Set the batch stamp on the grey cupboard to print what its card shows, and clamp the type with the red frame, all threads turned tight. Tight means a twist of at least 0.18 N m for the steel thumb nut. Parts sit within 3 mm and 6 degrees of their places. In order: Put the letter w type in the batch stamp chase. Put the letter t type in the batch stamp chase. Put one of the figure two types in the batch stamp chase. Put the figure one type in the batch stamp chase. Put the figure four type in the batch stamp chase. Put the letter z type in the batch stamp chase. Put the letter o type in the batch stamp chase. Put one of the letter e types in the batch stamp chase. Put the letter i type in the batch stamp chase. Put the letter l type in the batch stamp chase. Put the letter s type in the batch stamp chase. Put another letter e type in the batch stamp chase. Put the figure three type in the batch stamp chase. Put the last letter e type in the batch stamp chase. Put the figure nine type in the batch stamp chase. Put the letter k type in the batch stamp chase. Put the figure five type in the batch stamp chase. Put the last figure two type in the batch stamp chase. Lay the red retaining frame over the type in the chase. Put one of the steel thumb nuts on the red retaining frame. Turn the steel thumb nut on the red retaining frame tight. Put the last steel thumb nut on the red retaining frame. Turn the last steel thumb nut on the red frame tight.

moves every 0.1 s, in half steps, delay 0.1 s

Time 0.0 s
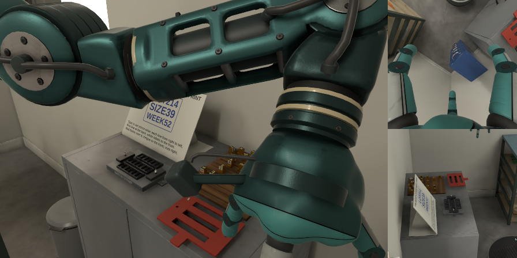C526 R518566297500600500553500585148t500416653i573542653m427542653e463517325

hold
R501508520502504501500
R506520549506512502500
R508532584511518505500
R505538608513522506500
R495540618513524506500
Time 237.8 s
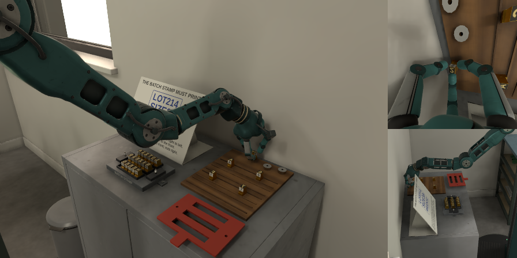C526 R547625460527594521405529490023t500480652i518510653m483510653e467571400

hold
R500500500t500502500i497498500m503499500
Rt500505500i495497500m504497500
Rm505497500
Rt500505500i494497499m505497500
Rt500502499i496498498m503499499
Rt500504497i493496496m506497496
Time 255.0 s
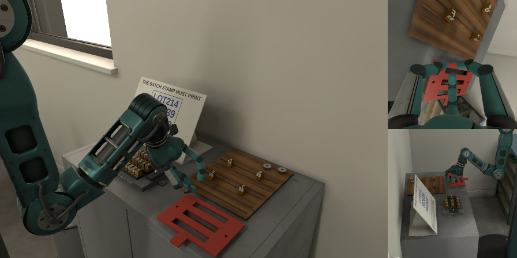C526 R497616405555584498554462425023t500480652i517510652m483510652e428595361

R528502439524576545500
R528502439522572545500
R526506439521564543500
R520508450518550535500
R515512462513536524500
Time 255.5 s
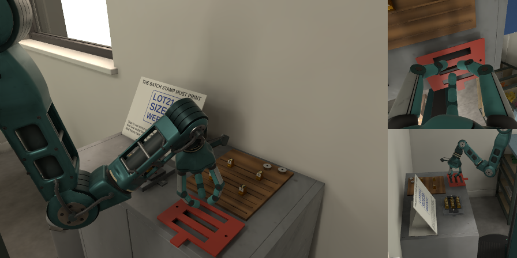C526 R503617390513599495504494400023t500480652i517510652m483510652e441593362

R506514481507520511500
R501518494
R498514500498500500500
hold
hold
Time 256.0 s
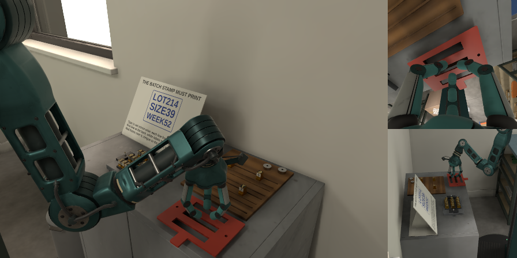C526 R504620385502600500487500401023t500480652i517510652m483510652e443593360

Rt500489500i507504500m493504500
Rt500487501i509505501m492505501
Rt500481504i513508504m487508504
Rt500480502i513508503m487508503
Rt500480502i513508503m487508503
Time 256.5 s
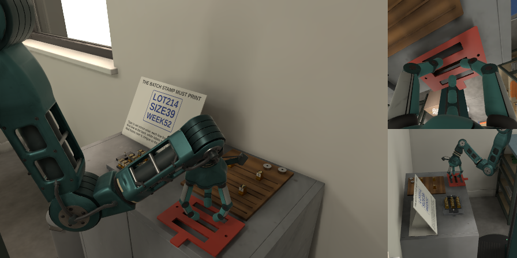C526 R504620385502600499487499401044t500467654i525515653m475514653e443593360

Rt500480500i514508502m486508502
Rt500480499i514508501m486508501
Rt500480497i514508500m486508500
Rt500484497i514508499m486508499
Rt500489498i514508498m486508498
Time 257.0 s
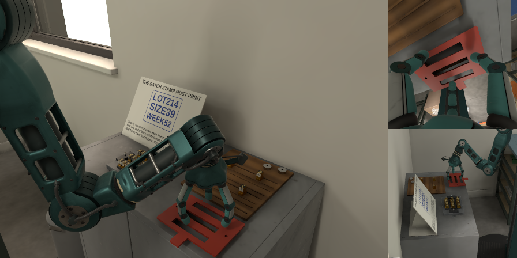C526 R504620385502600499487499401097t500435655i546526657m455526657e443593360

Rt500493500i514508498m486508498
Rt500495500i514508497m486508497
Rt500495500i511507497m487507497
R500504500t500495499i509505497m489506497
R500508498t500497499i507504498m492505497
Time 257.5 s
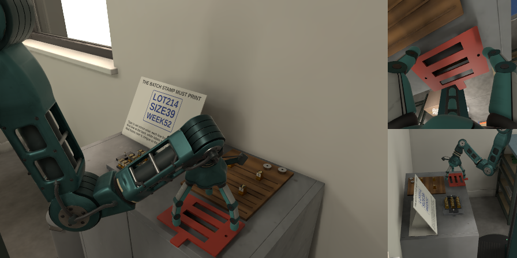C526 R504620385502600499487499401137t500421653i566538654m434538654e443593360

R500508498t500500499i505503499m493504498
R500508498t500503500i504502499m494503498
R500510500i504502499
R500516500
R498520500
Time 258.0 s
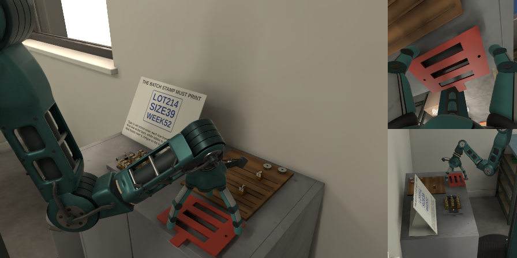C526 R504623384502600499487499401148t500421652i574543651m423544651e442593360

R498524500
R500520500
R500514500
hold
R500502500
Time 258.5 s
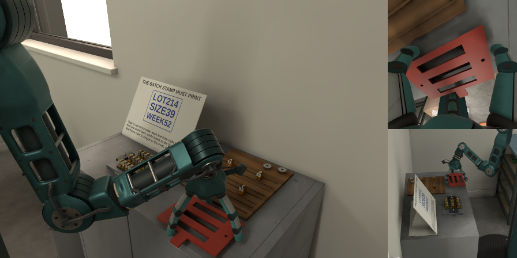C526 R504628384502600499487499401148t500421652i576544651m423544650e440593360

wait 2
Rt500503500i492495502m509495502
Rt500509500i487493502m514492502
Rt500509500i487493501m514492502
Rt500507500i501501500m500500501
Rt500502502i491495503m511494504
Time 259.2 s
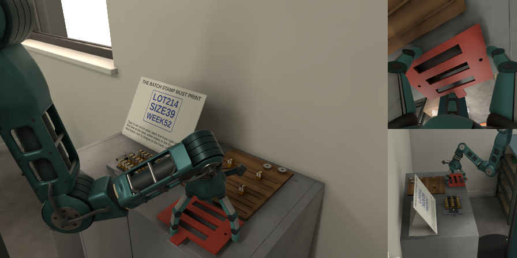C526 R504628384502600499487499401139t500426652i569540652m431540651e440593360

R500500500t500509503i479488505m523486505
Rt500517504i468482504m535480504
Rt500519503i471483504m532482504
Ri473485503m531482503
Ri475486503
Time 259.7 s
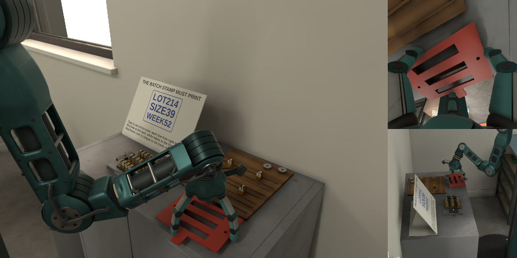C526 R504628384502600499487500401134t500427654i564537654m432539653e440593360

hold
Rm531481504
Rm530481504
R500480502m530481504
R500444502m530480504
R495414509i477487503m530480504
R481404526500502500500m530479503
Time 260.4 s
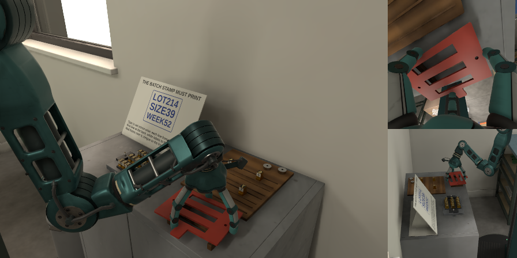C526 R504621384502600499487499401133t500428654i563536654m432539653e441593360

R461416552500506500500m530479503
R440436577498508502500m530479503
R425458595496508503500i478487502m530478503
R420474605493506505500t499518502m530478503
R420486607493504505500t499518502m530478503
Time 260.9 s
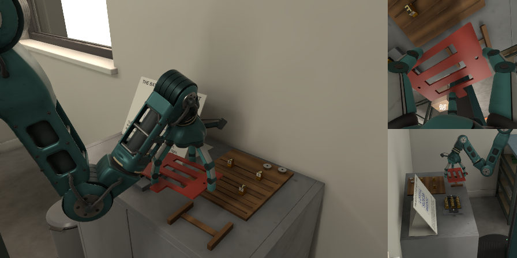C526 R491604402501600497482497402133t500427654i563536654m432539653e445592366

R420494605496504503500t499518502m529477503
R418504604t499518502m529477503
R418514603502502498500t499518502m529477503
R421526599506502497500t499518502m529476503
R425540595510502497500t499518502m529476503
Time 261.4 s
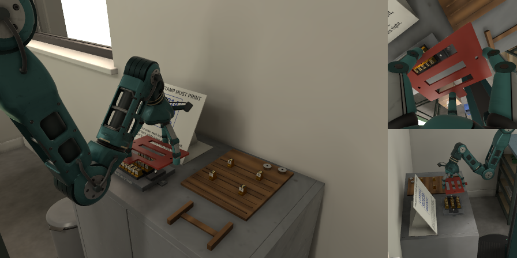C526 R472604426500600493479493402133t500427654i563536654m432539653e439592376

R440554577510500499500t499518502i479488502m529476503
R462564548t499518502m529475503
R483558520504500501500t499518502m529475503
R495540505t498519502m529475503
R500520500t498519502i480488502m529475503
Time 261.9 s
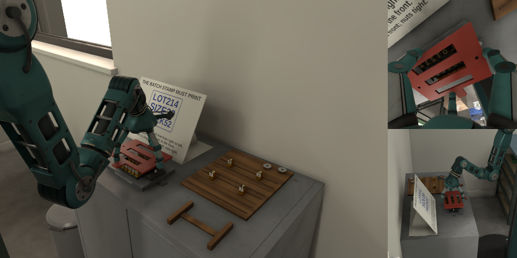C526 R459617443502600498478498403133t500427654i563536654m432539653e432593375

Rt498519501m529474503
Rt498519501m529474503
Rt498519502i481489502m529474503
Rt498519502m529474503
Rt498519502m529474503
Rt498519502m529473503
Rt498519502i482489502m529473503
Rt498519502m529473503
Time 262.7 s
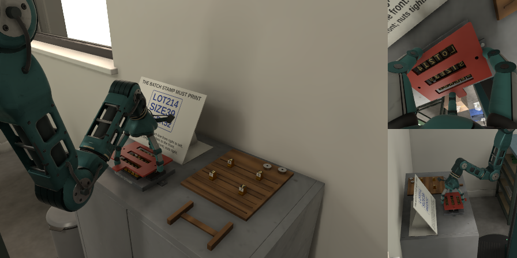C526 R459620443502600499478499402133t500428654i563537654m432539653e431593373

Rt498520502i482490502m529473503
Rt498520502m529473503
Rt498520502i483490503m529472503
R500498498502502498500t498520502m529472503
R500500498502504498500t498520502m529472503
R498502498t498520502i484490502m529472503
R498504498t498520502m529472503
R500504500t498520502i484491502m529472503
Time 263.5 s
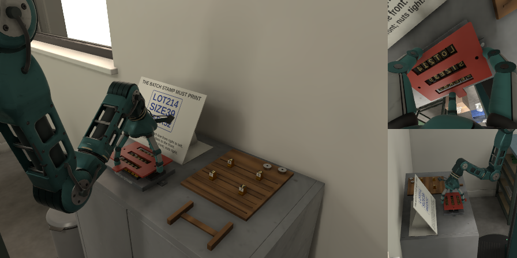C526 R458620443502600500476500403133t500428654i564537654m432539653e431593372

R500506500t498520502m529471503
R500506500t498520502m529471503
Rt498520502i485491503m529471503
Rt498521502m529471503
R500500500t498520502m529471503
Rt498520502i486491502m529471503
